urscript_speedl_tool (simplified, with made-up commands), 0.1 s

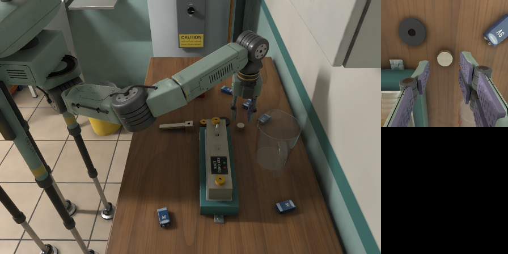R 161 631 735, -1 100 0, 100 1 -2, 40. Base. Camera 702, -1 68 73, 100 2 0

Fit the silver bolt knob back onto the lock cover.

speedl(in_tool([-0.003, 0.010, 0.081, 0.00, 0.00, 0.00]), a=5)
rq_move(169)
set_base([0.000, 0.000, 0.00])
